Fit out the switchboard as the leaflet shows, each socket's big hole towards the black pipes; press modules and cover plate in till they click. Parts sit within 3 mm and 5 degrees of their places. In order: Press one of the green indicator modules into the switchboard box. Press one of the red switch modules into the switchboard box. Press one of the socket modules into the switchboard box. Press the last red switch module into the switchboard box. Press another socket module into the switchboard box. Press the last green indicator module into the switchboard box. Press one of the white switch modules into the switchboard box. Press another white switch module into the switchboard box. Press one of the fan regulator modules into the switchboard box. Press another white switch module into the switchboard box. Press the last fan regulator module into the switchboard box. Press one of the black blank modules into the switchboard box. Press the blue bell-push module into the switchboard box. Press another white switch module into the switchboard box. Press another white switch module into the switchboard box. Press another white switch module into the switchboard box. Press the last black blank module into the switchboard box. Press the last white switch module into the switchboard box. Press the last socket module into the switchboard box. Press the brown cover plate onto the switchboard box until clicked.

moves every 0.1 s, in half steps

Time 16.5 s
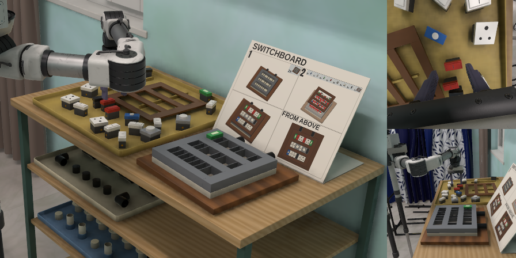C525 R447690713500600500422500438057e466636624

R496524504
hold
hold
R500500500
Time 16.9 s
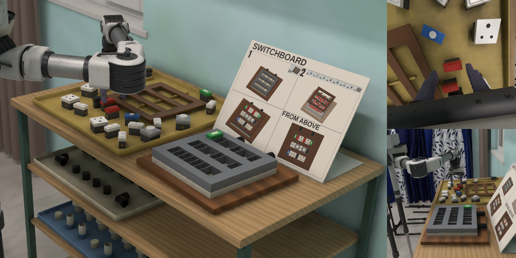C525 R447692713500600500421500438057e466637625

hold
R500502500
R499504501
R497512500
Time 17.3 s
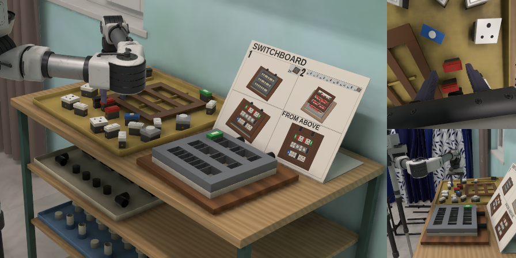C525 R446693713500600500421500438057e466637625

R496522501500502500500
R496528501
R496530501500502500500
R497528500
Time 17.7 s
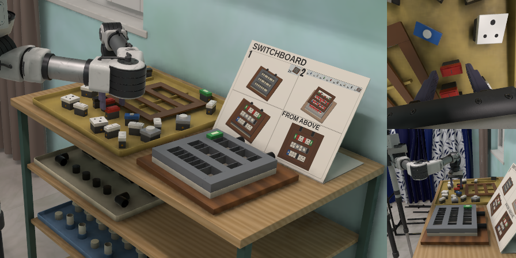C525 R446698713500600500420500440057e466640625

R500520500
R500512500
hold
R500502500
R500500500500500500460
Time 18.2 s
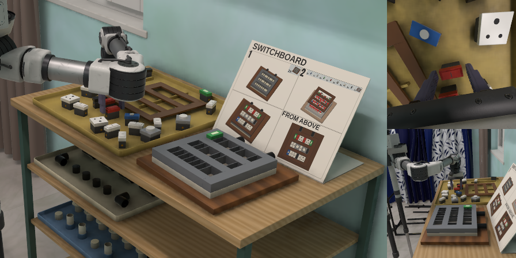C525 R446701713500600500420500439057e466642625

R500500500500500500460
R500500500500500500460
R500500500500500500460
R500500500500500500490
R500500500500500500490
R500500500500500500490
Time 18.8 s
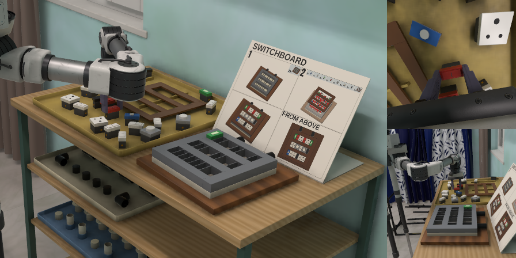C525 R446701713500600500420500440043e466642625

R500492500
R500480500
R500458500
R501438499
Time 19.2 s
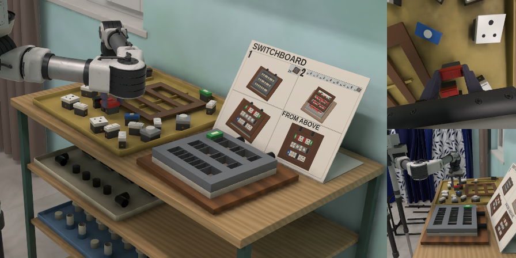C525 R446695713500600500420500440043e466640625

R504428496
R512428489
R528438477e493462474
R547450465500498500500e489472458
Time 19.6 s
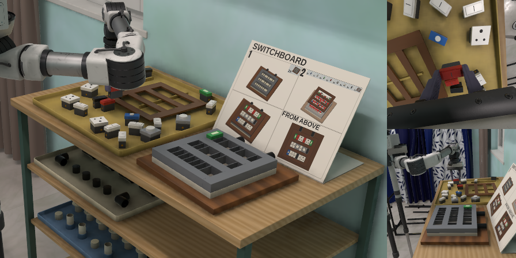C525 R450681710501600500420500439043e465633623

R566466451e483484443
R579480439e479498435
R587494432e476506435
R592496432500498500500e476504441
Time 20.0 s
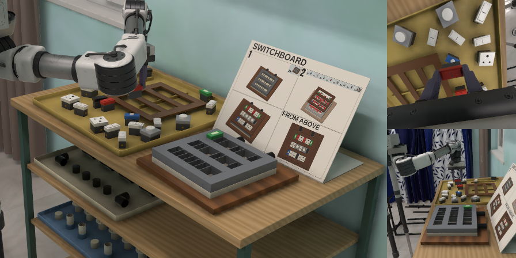C525 R466677697500600500421500439043e461632610

R592502429e476504446
R592502429
R591502431
R591500431e483504469
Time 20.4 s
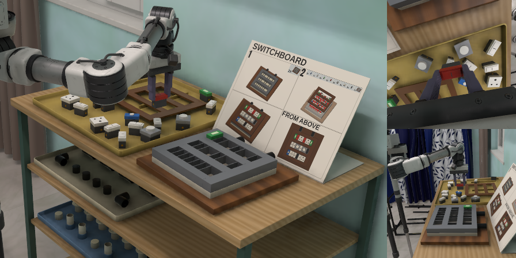C525 R486677683500600500422500438043e456634600

R591500431500498500500e486498475
R591500431e489498483
R591502431e493496490
R589502432e497498494
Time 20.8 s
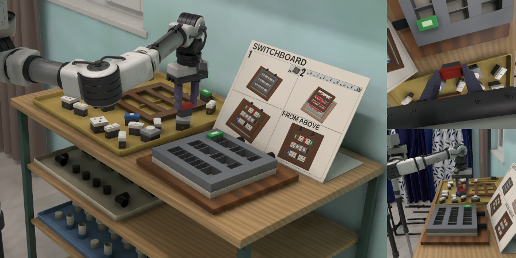C525 R505677668499600500422500437043e454634596

R589502432499498499500e499498499
R588502433e504492507
R579510441
R567508452
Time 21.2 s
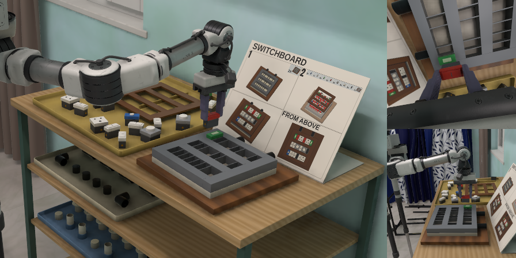C525 R522678654499600500423499437043e454633597

R547510468
R526512481
R512510492
hold
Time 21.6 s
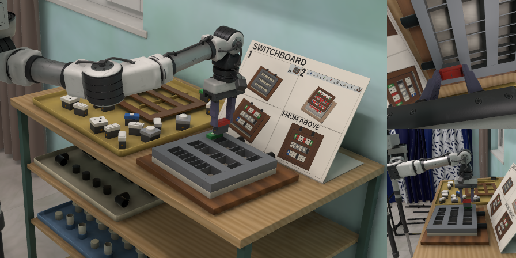C525 R528680651500600500423500437043e455634598

hold
hold
R500506503
R500514503500498500500
R500522503
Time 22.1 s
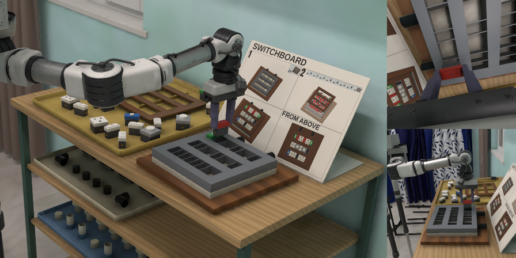C525 R528682651500600500423500436043e456635598

R501526501
R500528500e500508497
R500530500
R500532500
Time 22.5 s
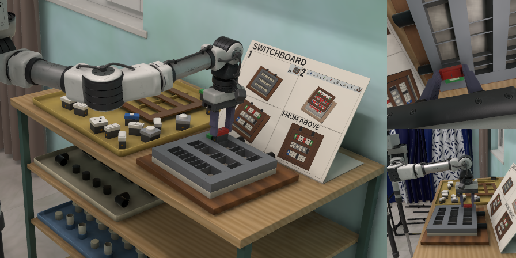C525 R528688651500600500423500436043e455637598

R500534500
R500538500
R500538500
R501534499
